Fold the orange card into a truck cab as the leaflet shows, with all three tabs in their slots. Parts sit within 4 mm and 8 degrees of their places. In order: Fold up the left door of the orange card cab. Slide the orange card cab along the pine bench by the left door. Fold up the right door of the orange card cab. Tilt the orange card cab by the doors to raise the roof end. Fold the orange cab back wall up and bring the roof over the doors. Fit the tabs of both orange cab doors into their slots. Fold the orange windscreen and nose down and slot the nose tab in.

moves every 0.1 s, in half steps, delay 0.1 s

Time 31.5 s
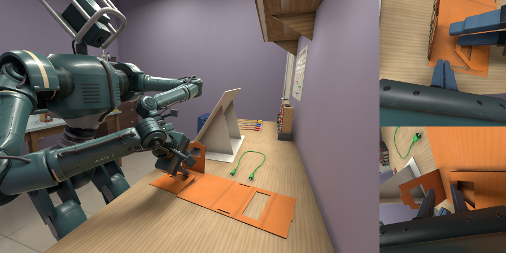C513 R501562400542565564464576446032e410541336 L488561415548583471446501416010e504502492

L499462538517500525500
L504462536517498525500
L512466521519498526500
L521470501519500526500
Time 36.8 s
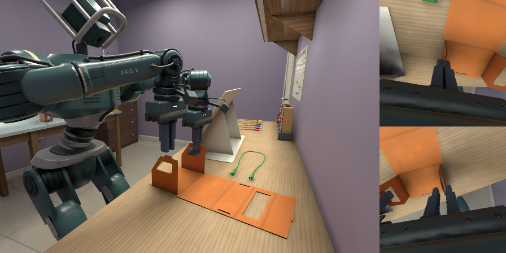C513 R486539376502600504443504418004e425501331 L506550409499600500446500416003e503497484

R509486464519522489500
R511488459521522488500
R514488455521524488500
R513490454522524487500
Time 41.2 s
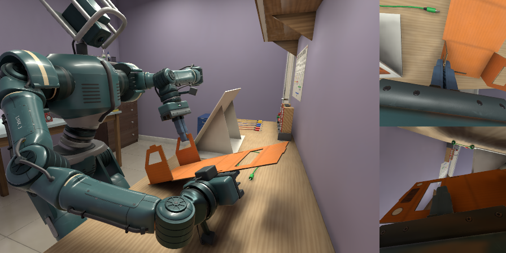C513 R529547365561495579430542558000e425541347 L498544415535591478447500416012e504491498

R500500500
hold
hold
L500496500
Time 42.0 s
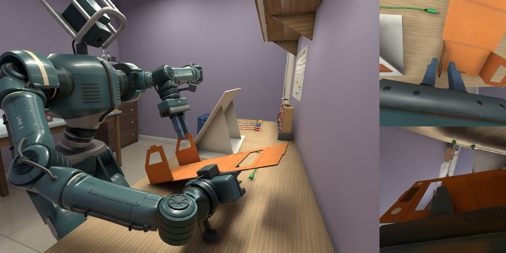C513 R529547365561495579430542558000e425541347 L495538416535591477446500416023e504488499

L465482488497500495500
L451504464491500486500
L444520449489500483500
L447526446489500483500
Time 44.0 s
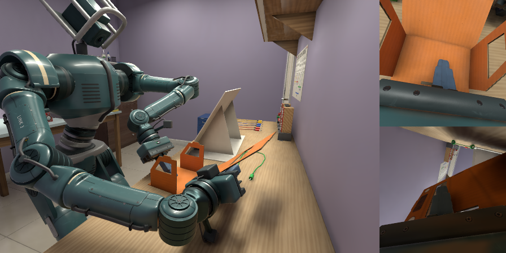C513 R529547365561495579429542557000e426541347 L490568394559572463447500415000e499504472

hold
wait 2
R504502498
hold
hold
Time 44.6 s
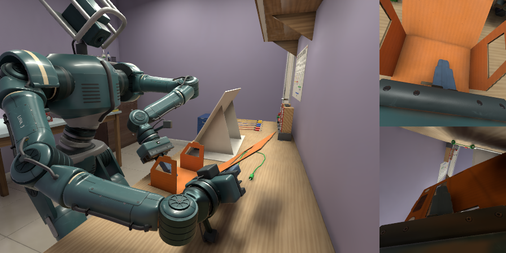C513 R529547365561495579429542557000e426541347 L490568394559572463447500415000e499504472

R501500497
hold
R501500497
R497490504499502507500 L498518501501500502500
R489478510499502516500 L498518501499500498500
R475466517498504523500 L498518501498500496500
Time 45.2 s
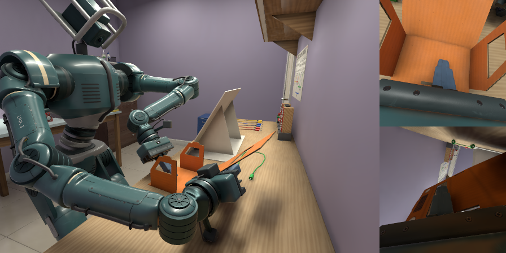C513 R528545366562498579428538557000e423541344 L490568394560570462447500415000e499504472

R460460522497504526500e434484443 L499518503498500496500
R445460529495504527500 L500518504500498496500
R435464536495502527500 L500518504500498496500
R429472541495500527500 L500518504498498496500
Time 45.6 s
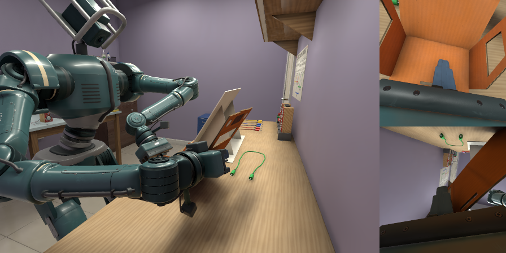C513 R519537371563511577424527559000e408536332 L490568393564565460447500415000e498505470

R425478543496500529500 L499518507498500496500
R425488543496500529500 L501518506501500497500
R428498540495498527500 L500518504501498497500
R440508527495498527500
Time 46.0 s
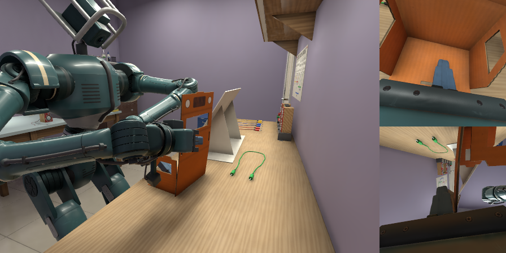C513 R504534380560526576420513559000e396528325 L490568394568561458448500415000e498506469

R450514516495500527500
R454518507494498523500
R457518499494494519500
R464518495494494514500 L502518504504500505500
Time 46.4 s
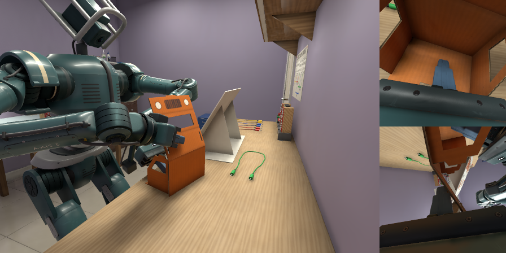C513 R492536383554540574419502558000e391522322 L490568394569559458448500415000e498506469

R472518493494494510500
R479516494493494508500e491486495
R483514493494496505500
R488512493495496504500
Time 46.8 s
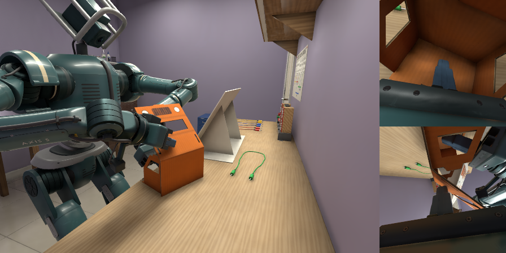C513 R488538382551545573418501557000e389519321 L491568394569559458448500415000e498506469

hold
hold
hold
R496508500499500503500
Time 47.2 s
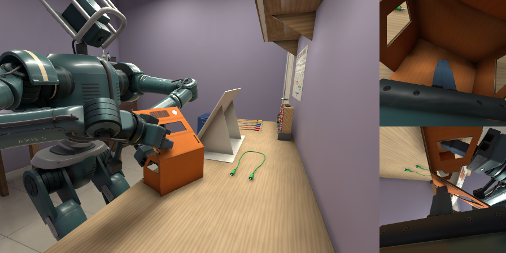C513 R488538382550546573417500556000e388519321 L490568394569559458448500415000e498506469

R493508504498502501500
R490510507498504501500 L500518504
R486510509501504502500
R488510508501504502500
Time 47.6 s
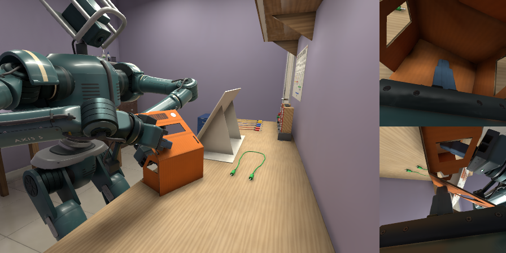C513 R486539383554546571420501560000e386518320 L490568394569559458448500415000e498506469

R491508509501502502500
hold
R495506504499498503500
hold
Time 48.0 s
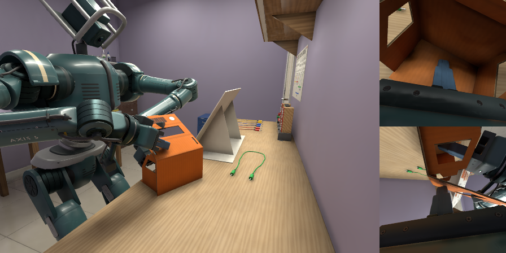C513 R485539383555546570421501561000e385518320 L490568394569559458448500415000e498506469

hold
R499506503501498502500 L500512504
R501508502 L500508504
L501502506504500503500
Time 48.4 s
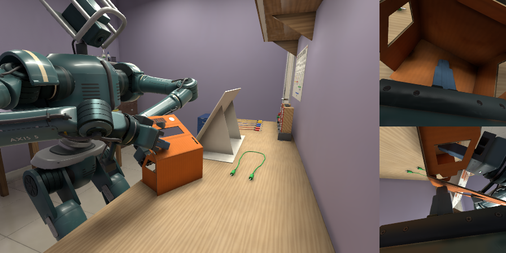C513 R485540383555546570421500561000e385518320 L490568394568560458448500415000e498506469

L495496509
L480492523504498503500
L462490541505498506500
L448494557504498509500
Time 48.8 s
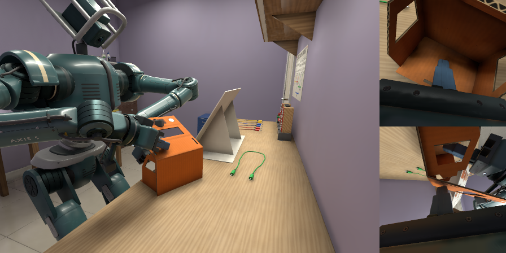C513 R485540383554546570421500561000e385518320 L486567399567563461448501414000e498505470

L441494562505498511500
L447494564511496517500
L454490565514494524500
R501508502 L461486566517492530500
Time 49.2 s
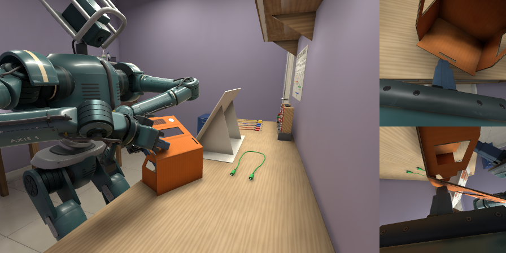C513 R485540383554546570421500561000e385518320 L474565412560573466450501413000e500505474

R501510502 L464484567518492531500
R501512502 L469480560518490531500
R501512502 L477476549517490530500
R500512500 L488466535512486525500
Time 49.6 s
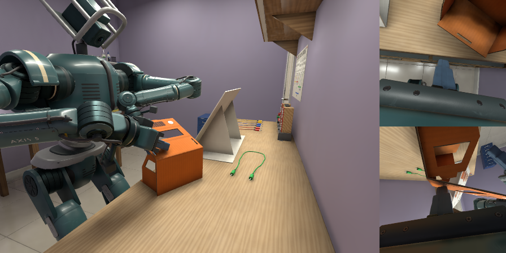C513 R485541383554546570421500561000e384518320 L467560426541589481457500410000e502503483

R502512499 L497454521505480520500
R502512499 L501444515503476519500
R501512502 L502436513503474519500e504452522
R499512503 L501430511501474520500e499442521
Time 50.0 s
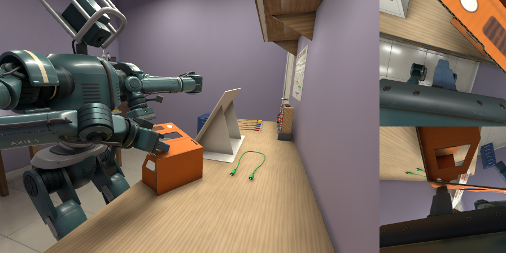C513 R485541383554546570421500561000e384519320 L467549429532594488471497404000e504497488

R499514503 L500428509500472518500
L500436509500474518500e497460521
R499516503 L502440508500474518500e494448525
R499518503 L499450507502474517500e494456519
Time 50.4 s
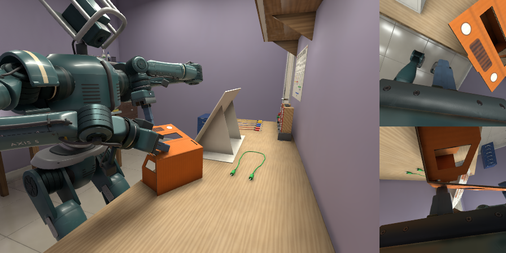C513 R485541383555545570421501561000e384519320 L466533431519598493494494400000e503486493

L500462504501472515540
L505482496500472513540
L511498486500470509540
L516506479499468507540
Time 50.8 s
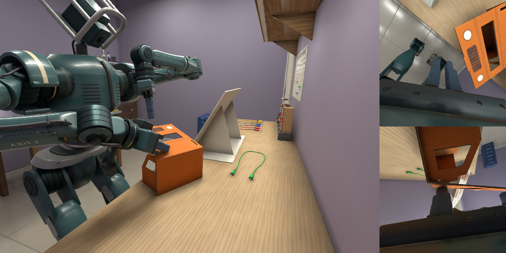C513 R485541383555545570421501561000e384519320 L467529431512599496513494401021e503484494

L522506472499468507533
L524506466499468507500
L524508464498466505500
L526508463498466505500
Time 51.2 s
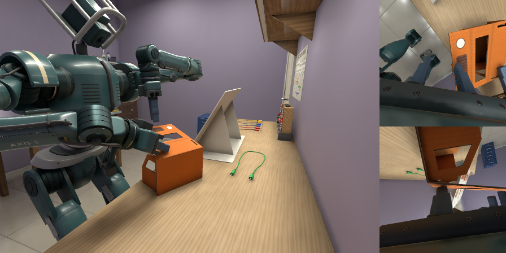C513 R485541383555545570421501561000e384519320 L471530424508600498537495407054e503485491

L526508463499468507500
L525506465499468507500
L523506469498470505500
L517504476497472504500
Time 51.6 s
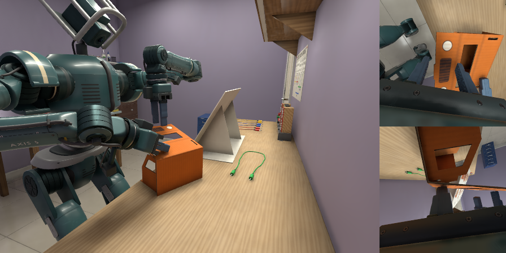C513 R485541383555545570421501561000e384519320 L477532416504600498560497420054e502486487

L513504480499476503500
L508502489499486503500
hold
hold
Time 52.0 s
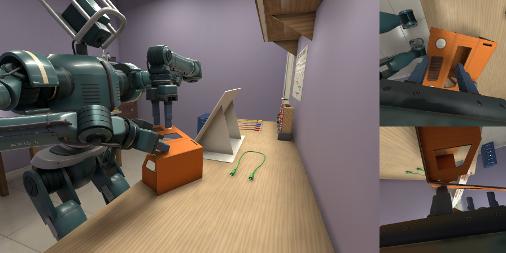C513 R485541383555545570421501561000e384519320 L478532414502600498567497426054e502487486

L500500500500500500500
L504500500500500500460
L520494504494500501460
L537486508487502504460
L551482513483502506460
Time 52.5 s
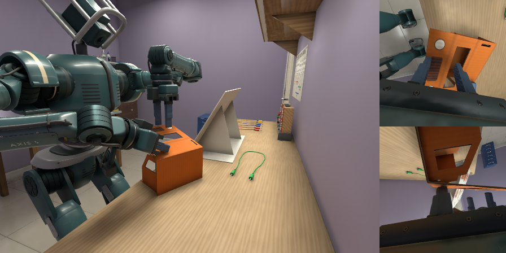C513 R485541384555545570421501561000e384519320 L482530415501600493567494426034e503487490

L559486516482502504466
L562504514479502503500
L562524512479504503500
R498516501 L555538509479504503500
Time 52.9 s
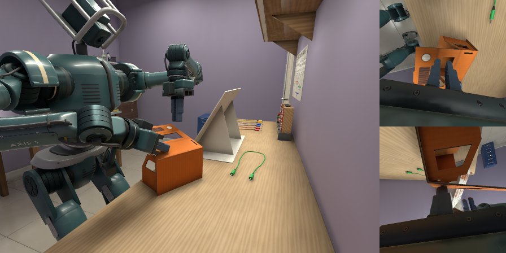C513 R485541384555545570421501561000e384519320 L494531418497598479566486426000e504493503

R500514500 L548544503481504503500
R500512500 L530550494486504503500
R500510500 L513552485487502502500
L505552482490502503500
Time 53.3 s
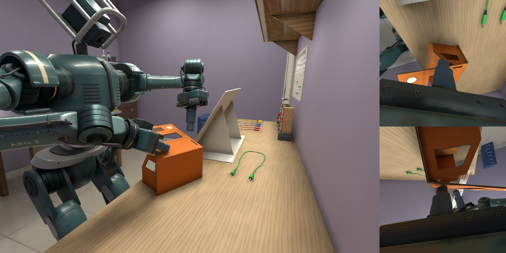C513 R485541383555545570421500561000e384519320 L501541417495594467564478427000e504502509

L501550484490502503500
L502542486492502502500e498522505
L501532488492502502500e498514505
L501518493
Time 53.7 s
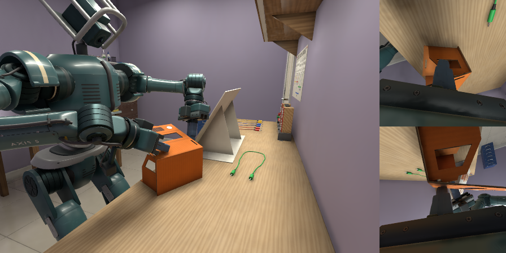C513 R485541383554546570421500561000e384519320 L502549414493592462564475427000e504507510

hold
hold
hold
L496502495501498502500
L492504493
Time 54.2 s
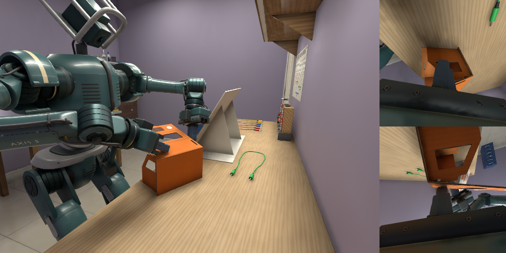C513 R485541383554546570421500561000e384519320 L502551414493592461564474427000e504507510

L492502493
L496500495
L498500496
L496502495
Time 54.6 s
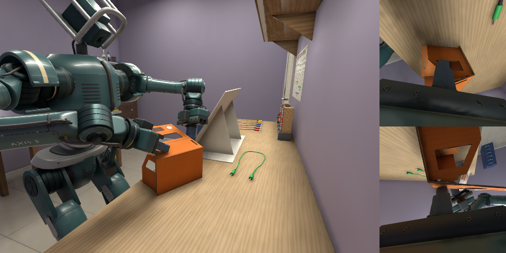C513 R485542383554546570421500561000e384519320 L500551412492592461564475428000e504507509

R500508500
L496500497
hold
R502508499
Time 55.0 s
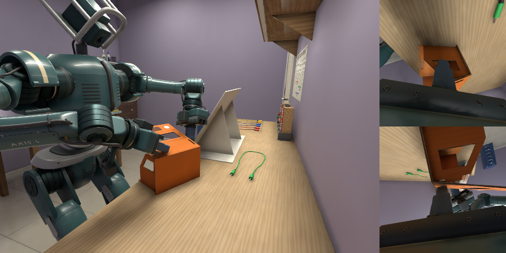C513 R485542383554546570421500561000e384519320 L500551412492592461564475428000e504507508

R502510499
R500512500 L503500501
L506500504
L511500508
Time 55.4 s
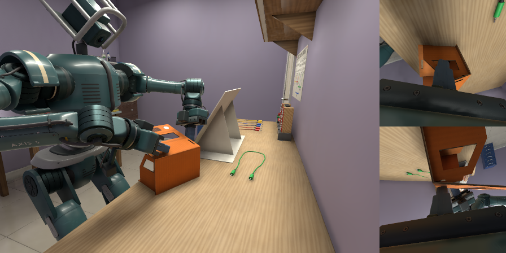C513 R485542383554546570421500561000e384519320 L500551412492592461564475428000e504507509

L508502507
hold
hold
hold
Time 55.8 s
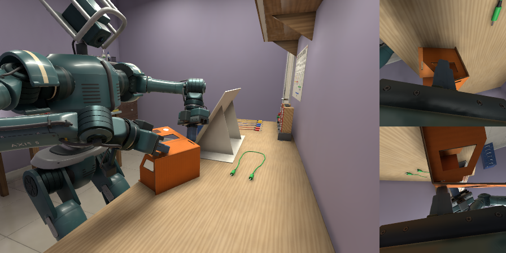C513 R485542383554546570421500561000e384519320 L501551413492592461564475428000e504507510

L500484509504496498540
L497466517508494498540
R500510500 L494452523512494497540
R501512502 L490448525514494497540
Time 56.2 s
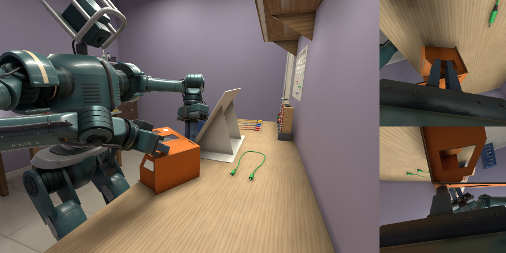C513 R485542383554546570421500561000e384519320 L500544417496594467566478429025e504503510

R501516502 L477448516516494497534
R500518500 L460452504521494497500
R499518498 L446460495523496498500
R501518497 L440468491523496498500
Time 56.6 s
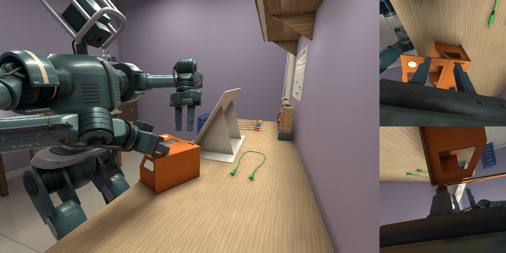C513 R485543384554545571421500561000e384520321 L492535418498598479569486429054e504494503

L434486488521498497500
L430500485518500496500
L438508486516500497500
L448508490514500497500
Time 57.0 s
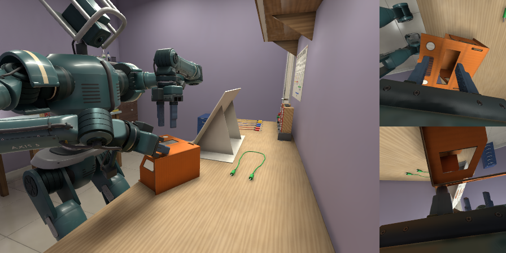C513 R485543384555545571421501561000e384520321 L477534415502600494569495428054e503489490

R500518500 L471506494
L490502498504500500500
hold
hold
